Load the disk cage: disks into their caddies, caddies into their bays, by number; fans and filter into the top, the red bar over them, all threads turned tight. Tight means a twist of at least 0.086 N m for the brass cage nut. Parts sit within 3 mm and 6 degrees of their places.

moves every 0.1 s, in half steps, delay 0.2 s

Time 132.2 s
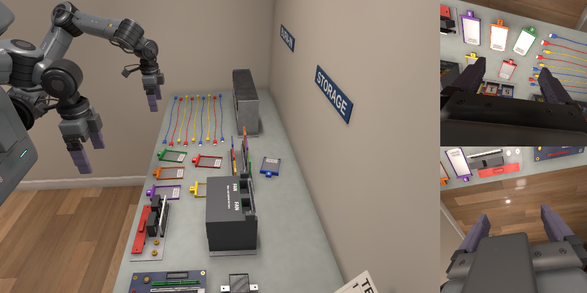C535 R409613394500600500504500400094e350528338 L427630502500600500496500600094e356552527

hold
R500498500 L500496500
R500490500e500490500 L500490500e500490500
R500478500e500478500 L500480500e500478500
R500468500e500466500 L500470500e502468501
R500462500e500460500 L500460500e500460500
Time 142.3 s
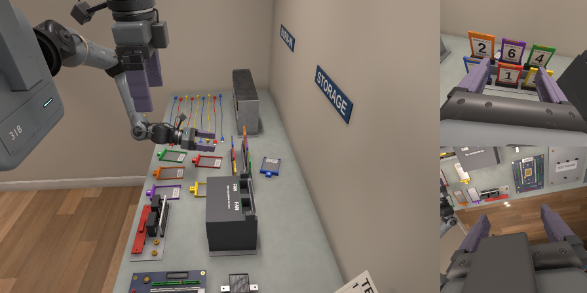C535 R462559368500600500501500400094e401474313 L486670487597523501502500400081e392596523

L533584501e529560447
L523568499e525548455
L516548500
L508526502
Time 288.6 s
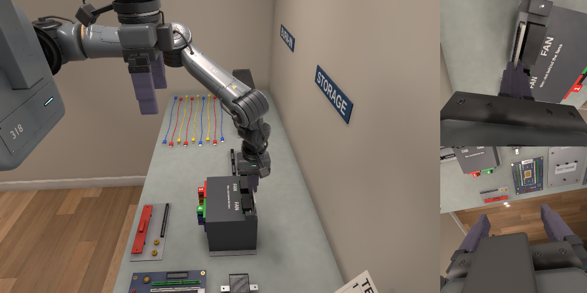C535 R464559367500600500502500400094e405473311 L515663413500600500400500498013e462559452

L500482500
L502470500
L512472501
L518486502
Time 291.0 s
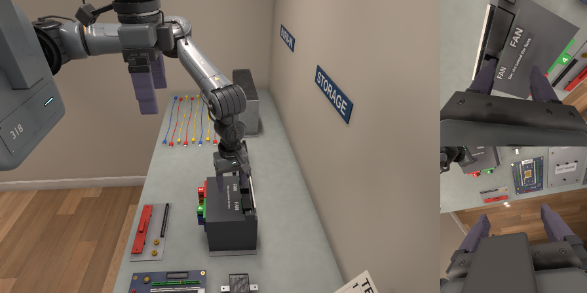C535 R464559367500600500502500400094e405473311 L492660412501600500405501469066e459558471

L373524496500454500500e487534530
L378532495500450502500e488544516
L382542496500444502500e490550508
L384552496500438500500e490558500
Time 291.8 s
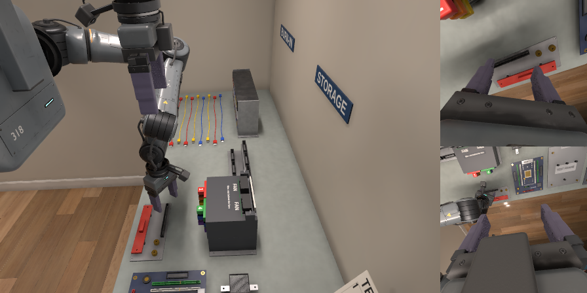C535 R464559367500600500502500400094e404473312 L439676411500600500457500410066e453580476

L435550499500454500500
L455544499500466500500
L473538500500480500500
L488524499500492500500
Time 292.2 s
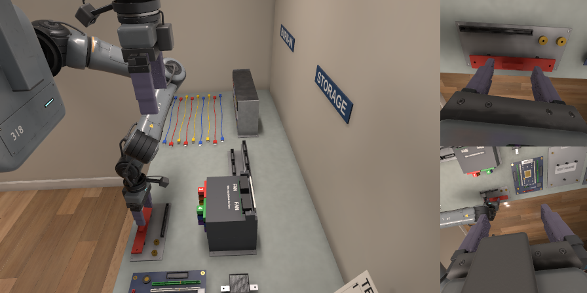C535 R464559367500600500502500400094e404473312 L422689410500600500496500400066e447594475

L498510500
L500504500
L500502500500500500500
hold
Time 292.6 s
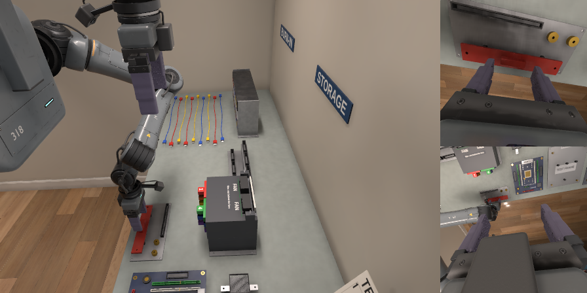C535 R464559367500600500502500400094e404473312 L420693410500600500502500400066e446596474

hold
L500510500
L500524502
L500532502
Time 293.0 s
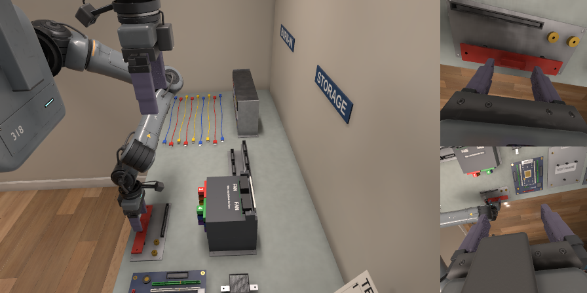C535 R464559367500600500502500400094e404473312 L420694410500600500502500400066e446597474

L502532500
L500522500
L500510500500500500474
hold
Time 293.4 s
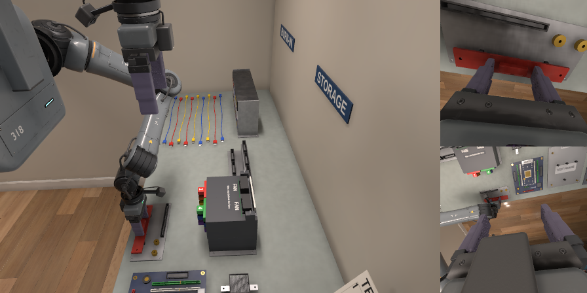C535 R464559367500600500502500400094e404473312 L420700410500600500502500400066e444599474

hold
hold
hold
hold
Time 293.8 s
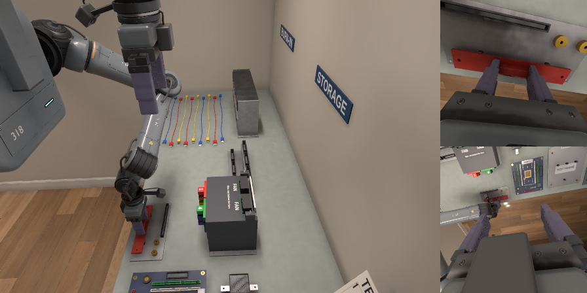C535 R464559367500600500502500400094e404473312 L420701410500600500502500400049e444599474

L500496500
L502482500
L508466502e514478501
L531452501
L555440501
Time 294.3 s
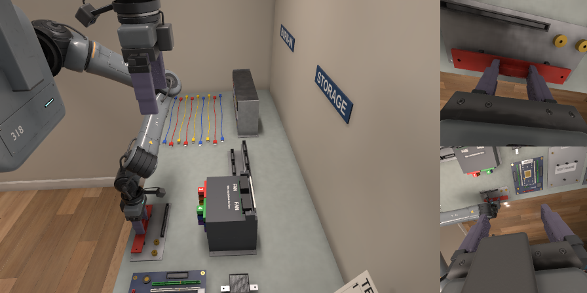C535 R464559367500600500502500400094e404473312 L420698410500600500502500400049e445597475

L578430502
L592422504
L598420503
L600422502e530410503
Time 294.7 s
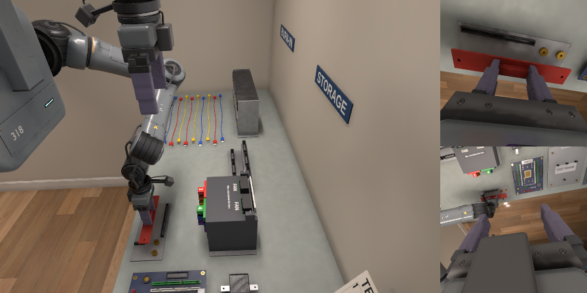C535 R464559367500600500502500400094e404473311 L433684411500600500502500400049e450585478

L602428502e527410498
L608434504e516430500
L613444503e511448497
L618454504
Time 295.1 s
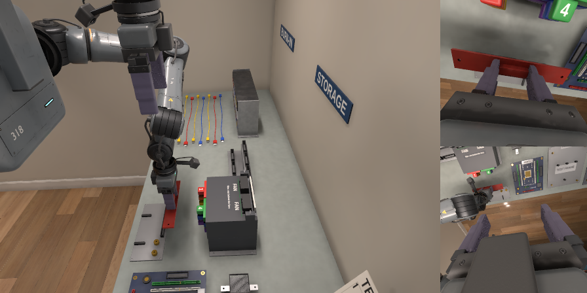C535 R464559367500600500502500400094e404473311 L456668411500600500502500400049e455568478

L623464503
L621472503
L617478502
L609484502e517468447
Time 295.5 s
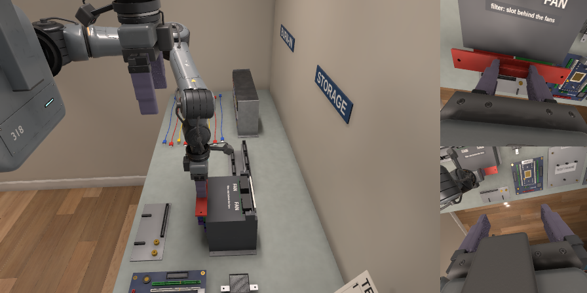C535 R464559367500600500502500400094e404473312 L482659412499600500502500400049e458561473

L583494504e514474452
L561498502e507492465
L533504502e503498478
L512502501e502498490
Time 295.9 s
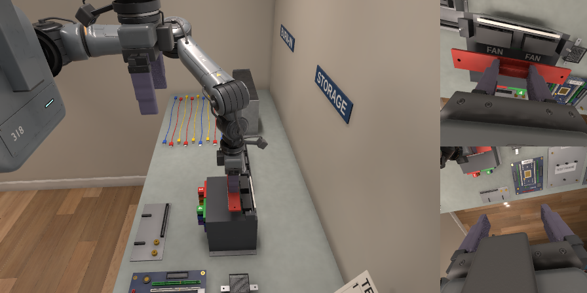C535 R464559367500600500502500400094e404474312 L503656412500600500502500400049e461557463

hold
L500500500
hold
hold
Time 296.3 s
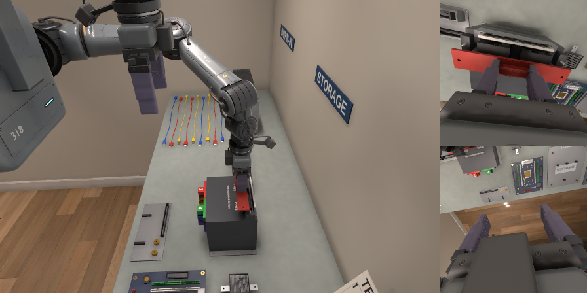C535 R464559367500600500502500400094e404473312 L506656412500600500502500400049e461557462

L516500500
L529502501
L525508500
L514516501
L506522499
